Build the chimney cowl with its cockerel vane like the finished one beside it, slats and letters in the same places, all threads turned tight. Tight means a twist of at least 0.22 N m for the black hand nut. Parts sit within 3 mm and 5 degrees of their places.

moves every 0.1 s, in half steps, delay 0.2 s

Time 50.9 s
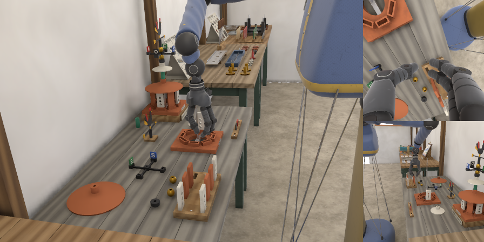C522 R507648588504600496575495434024t500476676i515522678m485522678e517522689

R466510393499466503500e448508401
R468516397499464503500
R474522412499464503500
R481530433500468500500
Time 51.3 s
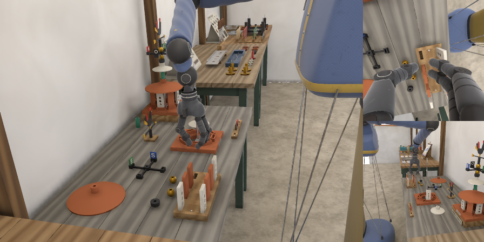C522 R500650565505600497588495453024t500476676i515522678m485522678e503523666

R489550463500480500500
R496564484499490503500
R501558497e504536495
R503540501
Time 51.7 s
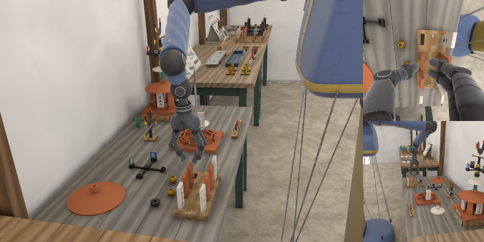C522 R495657551505600499596495473024t500476676i515522678m485522678e497528650

R502518499
hold
R502498499
hold
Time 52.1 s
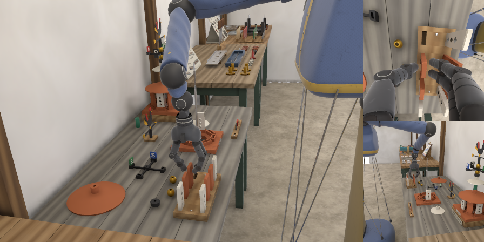C522 R495667551504600498597495475024t500476676i515522678m485522678e498534648

hold
R501498497
Rt500504500i500495500m500496500
hold
Rt500504500i500495500m500496500
Rt500504500i500495500m500495500
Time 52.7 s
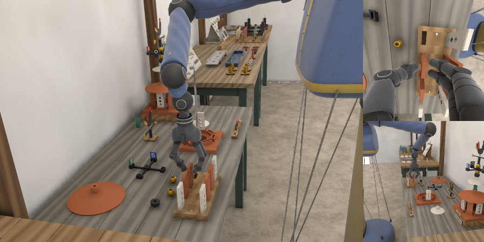C522 R495667551504600498597496475022t500477676i515522678m485522678e498534648

Rt500504500i500495500
Rt500504500i500495500m500495500
Rt500504500i500495500m500495500
Rt500502499i500498499m500498499
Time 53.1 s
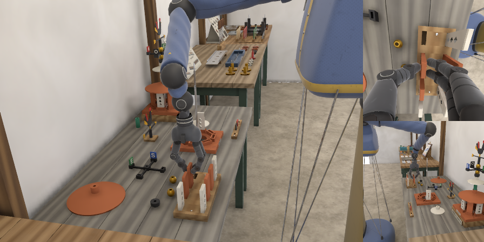C522 R495667551504600498597496475011t500482676i515515678m485516678e498534648

Rt500509496i500493497m500493497
Rt500516492i500488494m500488494
Rt500518491i500486493m500487494
Rt500518492i500486494m500487495
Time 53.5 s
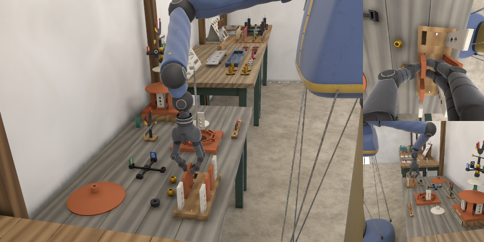C522 R495667551504600498597496475008t500484676i515513678m485514678e498534648

hold
hold
R502484499
R502466499
R499446503500502500500
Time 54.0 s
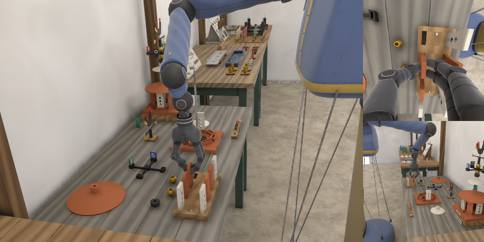C522 R495667551504600498597496475006t500485675i515513677m485514677e498534648

R499436512500504500500
R496440539500512500500
R492456570502518499500
R486470593501520497500e535470592
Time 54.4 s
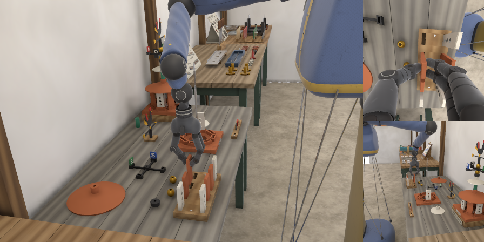C522 R495657552504600498596496473006t500485675i515513678m485514677e498528651

R486478602499520498500e543472599
R486486607500518500500
R487488609502516499500
R486490607502516499500
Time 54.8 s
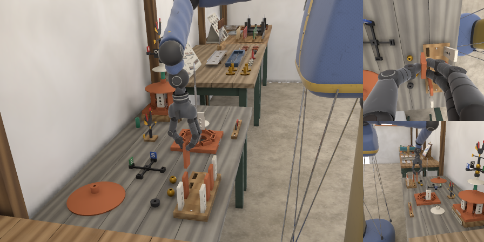C522 R492650573504600497591495459006t500485675i515513678m485514677e507521674

R486492607500516500500e559488586
R487494609500516500500e562486583
R487492609502516499500e562486578
R489492608502516499500e560486570
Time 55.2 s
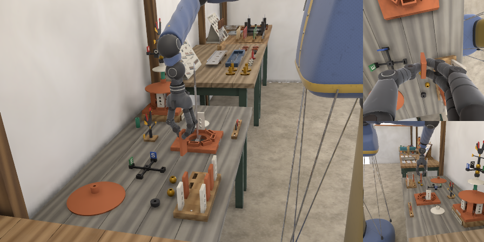C522 R488649596504600497586495449006t500485675i515513678m485514678e519517693

R488494606502516499500e564490570
R486492607501516502500e563486564
R489494608501516502500
R492494608502516499500
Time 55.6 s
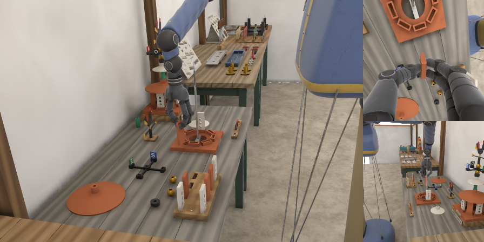C522 R486648617504600496580494440006t500485675i515513678m485514678e529515704

R494492608502516499500
R494496609503516501500e565496549
R500496606501516502500e566494547
R505496608500518500500e564494543
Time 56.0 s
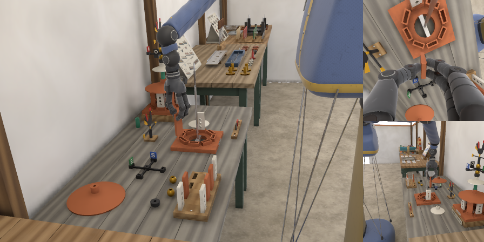C522 R484647640504600496572495431006t500485675i515513678m485514678e543513716

R516500607500520500500e568500543
R532504594503522501500e575504544
R547510577503522501500e570508538
R556524545502520499500e559514530
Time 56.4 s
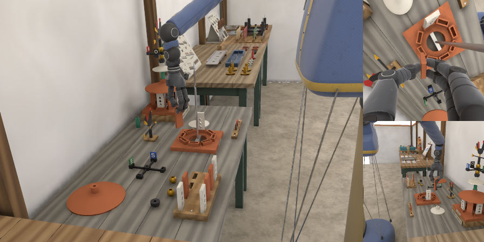C522 R484648663503600495562494422006t500485675i515513678m485514678e557512726

R550532517500518500500e539520518
R530534502e517522507
R512530496e499518498
R503518496e494510497
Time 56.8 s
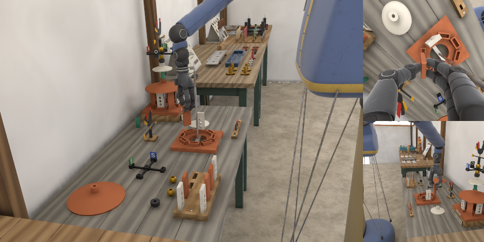C522 R494653675502600495550495414006t500485675i515513678m485514678e569514732

hold
hold
hold
hold
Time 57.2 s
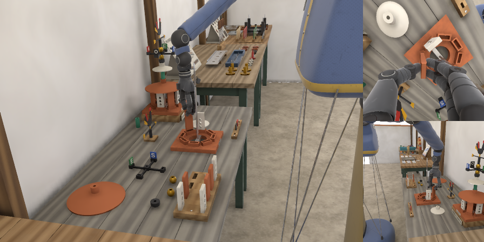C522 R496658675503600495549495413006t500485675i515513678m485514678e569516732

R501496497500502500500
R499500498498502501500
R500504500498502501500
R502508499498502501500t500517493m500486494
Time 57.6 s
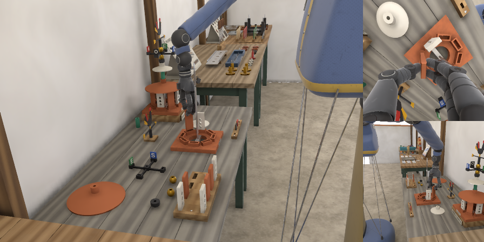C522 R496657675502600495549495413006t500485675i515513678m485514678e569516732

R504508498
R504508498
R503506496
R501506497
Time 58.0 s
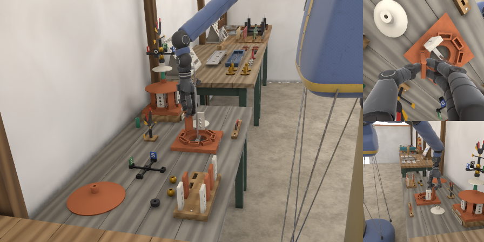C522 R495659675502600494548494412006t500485676i515513678m485514677e570517733

R501506497
R501508497
R501506497
R501504497
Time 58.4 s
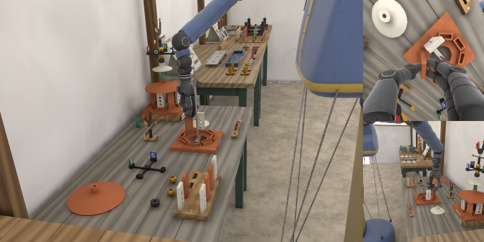C522 R496662675502600494548494412006t500485676i515513678m485514677e569519732

R502502499
hold
hold
hold
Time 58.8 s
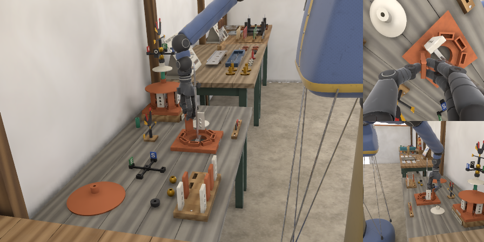C522 R496663675502600494548494412006t500485676i515513678m485514677e569519732

R501498497t500509496i500493497m500493497
Rt500501500i500499500m500499500
Rt500498500i500501500m500501500
R501494497t500497500i500502500m500502500
R501482497t500497500i500504500m500504500
R501466497t500494500i500507500m500506500
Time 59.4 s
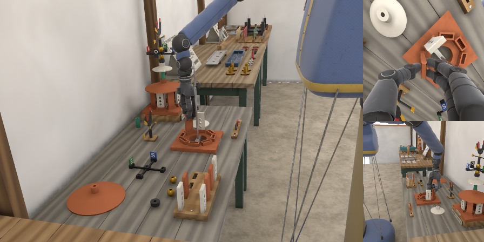C522 R495663675502600494548494412009t500483676i515514678m485515678e569519732

R499442498t500495500
R491426496500496500500m500504500e505466504
R467436486500488500500i500502500
R446454470501482497500
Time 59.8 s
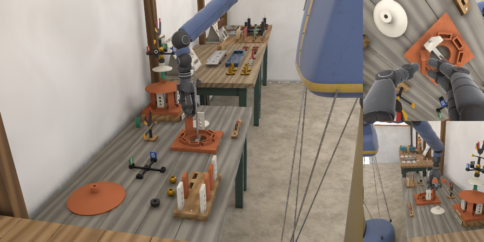C522 R495657675502600494548494412020t500477676i515520678m485520678e571517733

R442474438501478497500
R455484406502476499500e417498454
R478492390503478501500e424502454
R493492384501482502500e428502454
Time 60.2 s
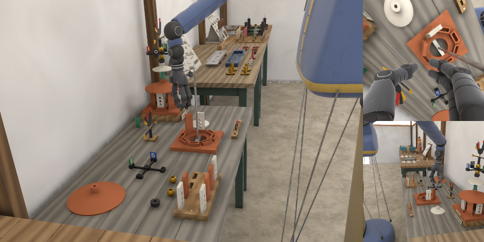C522 R485647666503600494559493420023t500476676i515522678m485522678e557512726

R508496383500482500500
R516496385500482500500
R522498384500484500500
R528502386500484500500e443510453
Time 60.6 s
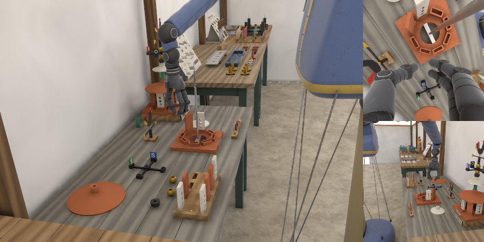C522 R483646645503600496569494428023t500476676i515522678m485522678e546512719

R530500385498484501500e443512449
R532500386498484501500e445514448
R536502388500486500500e442516442
R536500388500486500500
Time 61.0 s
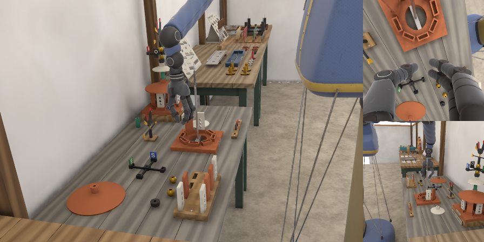C522 R488647621503600496577495437023t500476676i515522678m485522678e533514708

R538500387500484500500
R539500389500484500500
R539502389500484500500e444520419
R540502388500484500500e444518416
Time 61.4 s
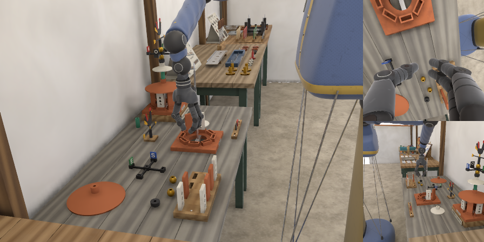C522 R496647598504600497584495446023t500476676i515522678m485522678e520518694

R539504389500484500500e447520413
R540508388500484500500e449524407
R539508389500482500500e452524401
R539512394500482500500e458526404
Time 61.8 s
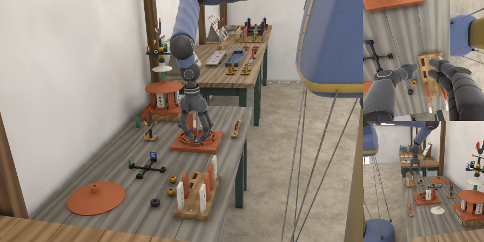C522 R505649572504600498590495457023t500476676i515522678m485522678e505522669

R535522400500480500500e466532405
R531534413500480500500e475540414
R521552446500486500500e490548447
R510566477e502552478
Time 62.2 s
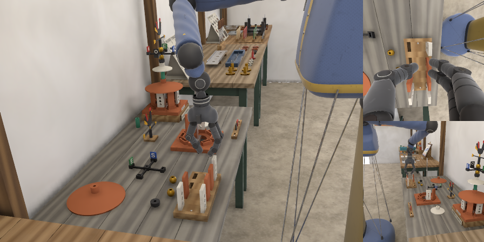C522 R512652553504600499595496468023t500476676i515522678m485522678e498527652

R503558496e508542498
R503542501498500501500e508530507
R502520499
R501506497
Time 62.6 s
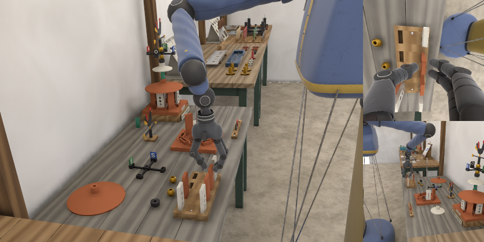C522 R514664546505600499596495474023t500476676i515522678m485522678e497536644

hold
hold
Rt500503500i500496500m500496500
Rt500504500i500495500m500495500
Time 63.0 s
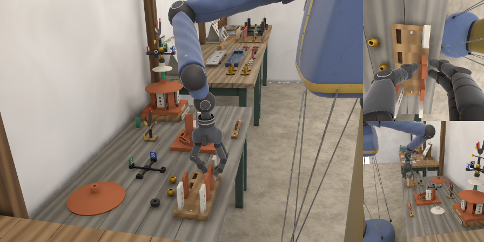C522 R514667545504600498597495474023t500476676i515522678m485522678e497538644

Ri500495500
Rt500504501i500495500m500495500
Rt500504501i500495500m500495500
Rt500504500i500495500m500495500
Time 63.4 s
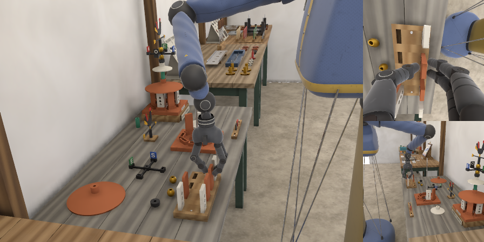C522 R514667546504600498596496474016t500480676i515518678m485518678e497538644

Ri500495500m500495500
Rt500505498i500497499m500497499
Rt500512495i500493496m500493496
Rt500519492i500488494m500488494
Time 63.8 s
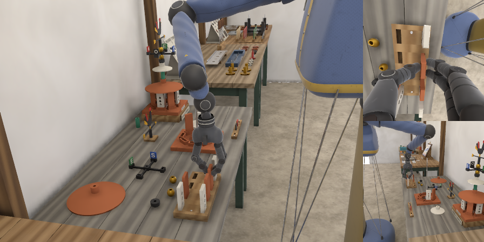C522 R514667546504600498596496474009t500482677i515514679m485514679e497538644

Rt500520491i500486494m500486494
hold
Ri500485494
hold
